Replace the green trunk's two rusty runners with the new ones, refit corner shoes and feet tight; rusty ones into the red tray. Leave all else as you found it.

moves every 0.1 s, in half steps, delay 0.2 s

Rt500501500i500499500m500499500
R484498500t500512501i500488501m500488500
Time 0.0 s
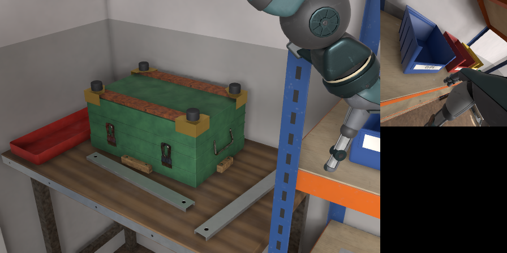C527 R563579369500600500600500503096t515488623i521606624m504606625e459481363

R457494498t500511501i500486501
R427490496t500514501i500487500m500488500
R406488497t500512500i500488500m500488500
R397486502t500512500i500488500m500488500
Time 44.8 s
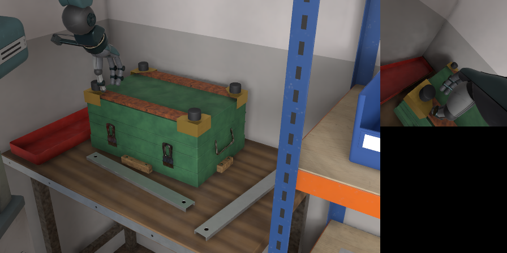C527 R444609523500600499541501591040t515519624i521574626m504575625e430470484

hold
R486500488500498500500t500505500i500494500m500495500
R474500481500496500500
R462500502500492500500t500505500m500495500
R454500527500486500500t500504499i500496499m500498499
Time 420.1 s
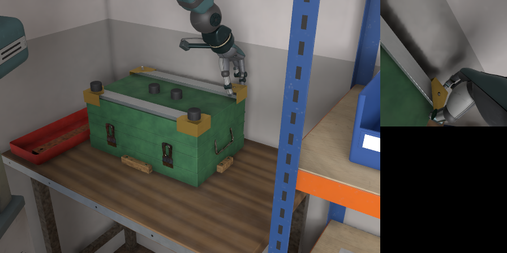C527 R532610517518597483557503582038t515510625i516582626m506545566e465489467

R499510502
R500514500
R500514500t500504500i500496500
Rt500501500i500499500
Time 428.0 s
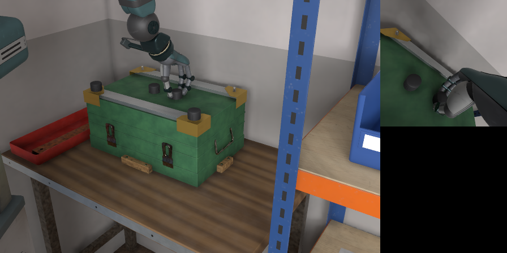C527 R491612516500600500570500571025t515526624i521566625m504566625e453476472

R508460499
R531470500499504502500
R555480499499508502500
R578492500500512500500
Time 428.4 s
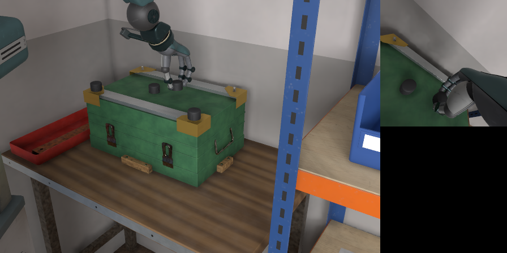C527 R492604516500600500571499571025t515526624i521566625m504566625e451470469

R592500499500512500500
R598502499500512500500
R601502498500512500500t500508498m500497499
R598502499501512498500t500509498i500494499
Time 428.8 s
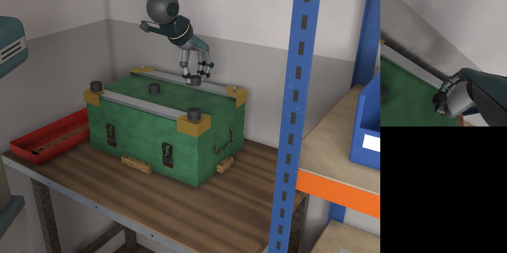C527 R509603516500600500576501565025t515526624i521566625m504566625e457474466

R591504498501510498500t500510498
R571502497501508498500i500493498
R549502497
R525500498
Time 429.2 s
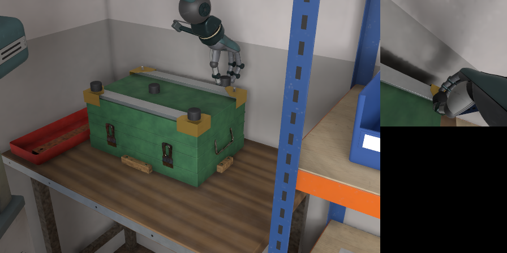C527 R528604516499600500581500559024t515527624i521566626m504566625e464482464

R508500499500500500500
R500498500500500500500
hold
hold
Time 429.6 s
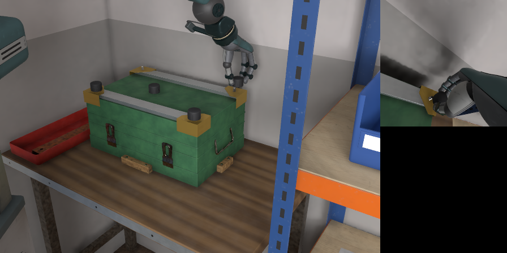C527 R532604516500600500582500557024t515527624i522566625m504566625e465484464

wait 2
R495506512500498500500
R490510521500496500500
R492512519
R497510510
hold
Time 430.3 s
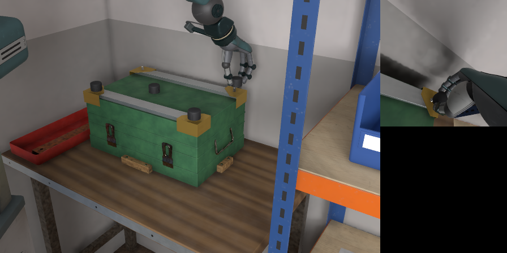C527 R531605519500600500581500559024t515527624i522566625m504566625e464485465

hold
hold
hold
R500502500t502509498
hold
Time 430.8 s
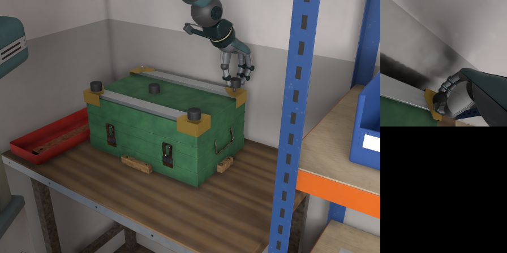C527 R531606519500600500581500559024t515527624i522566625m504566625e464486466

R499504502
hold
R500504500t500508498i499495499
Rt500507498i499496499
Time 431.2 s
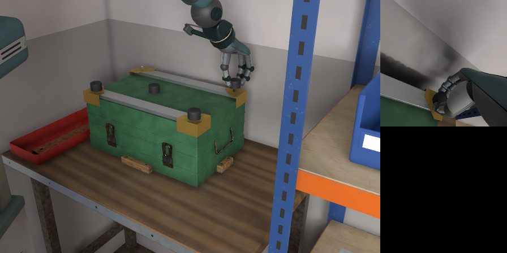C527 R531607520500600500581500559024t516527624i522566625m504566625e465487466

hold
R500502500t500507499
hold
hold
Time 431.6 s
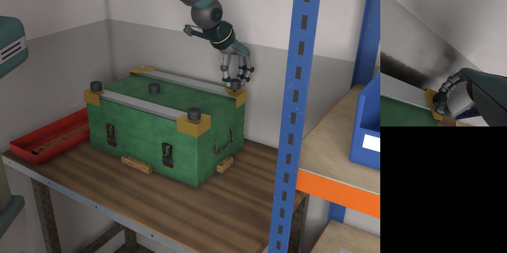C527 R531607520500600500581500559025t515526624i521566625m504566625e465487466

hold
hold
R500502500
R500504500
R500504500
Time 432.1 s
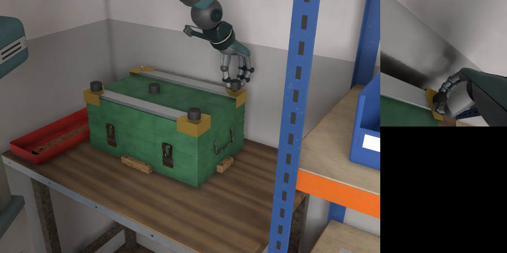C527 R531608519500600500581500559025t515526625i521566625m504566625e465487466

R500502500
R500502500
hold
hold
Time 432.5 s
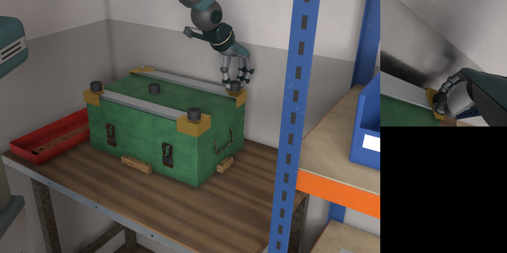C527 R531608519500600500581500559026t515525625i521566626m504566625e465488466

Rt500504499i500498500m500499500
Rt500501500i500500501m500500501
Rt500498500i500502500m500502500
Rt500496500i500504500m500504500
Rt500492499i500508499m500508499
Rt500494500i500507500m500506500
Rt500497500
hold
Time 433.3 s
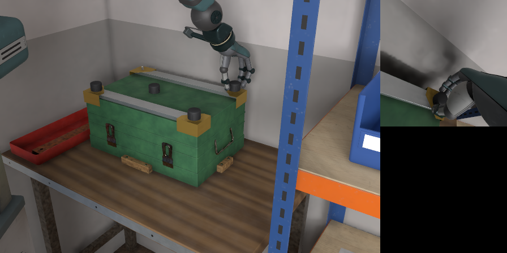C527 R531608519500600500581500559039t515519624i521573625m504573625e465488466

R504500493t500501500
R514500480500504500500
R520500470500506500500
R523502467500506500500
R520502483500504500500t500506500i500495500m501495500
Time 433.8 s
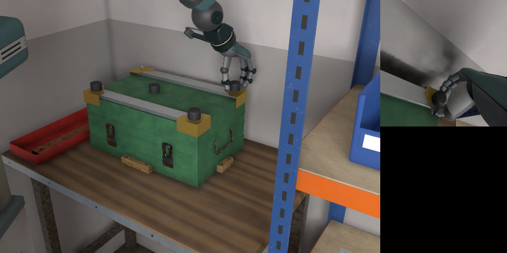C527 R533608517500600500582500557040t515519625i521574625m504574625e466488464

R515500513500500500500
R499500533500496500500i500495500
R476500529500494500500t500508498i500495499m500498499
R468500528500492500500t503517495i500490497m500495498
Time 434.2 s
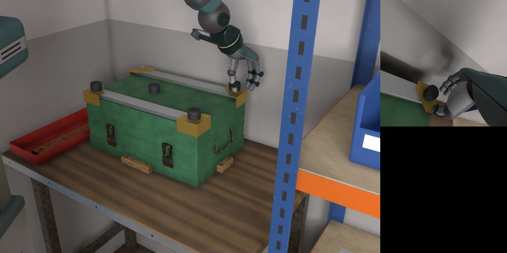C527 R536609516500600500583500556031t515524625i521570625m504569625e467490465

R479500540501492498500t504502500i500500501m499500500
R483498546501492498500t506501501i500503501m500501501
R468498538500492500500t508504500i500505501
R458500512t505506500i500502500
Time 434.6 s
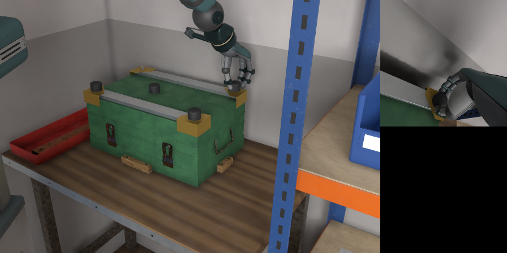C527 R531609522500600500580500560031t511520625i521565625m504567624e464490468

R464500483t501502500
R493498468501504498500t498500500
R528502464500508500500
R542502457499510502500
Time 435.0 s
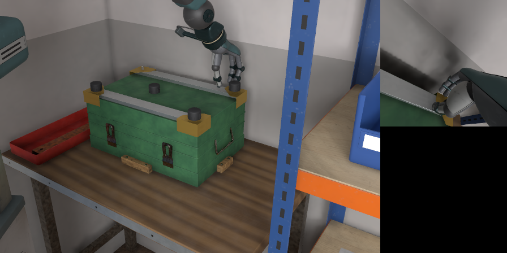C527 R524609523500600500578500563027t517526625i521569625m504568625e463486468

R533502442500512500500m499498500
R527500447500510500500
R530502470499508502500i499495499
R533502501i499493499
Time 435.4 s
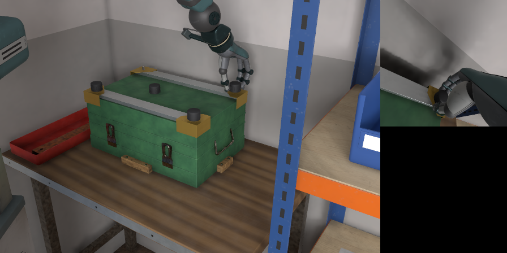C527 R531609515501600500582499557031t515526624i522574626m504569626e466486464

R524502528500498500500
R500500537500494500500i500499500
R474498531500492500500i500501500
R467498530501492498500
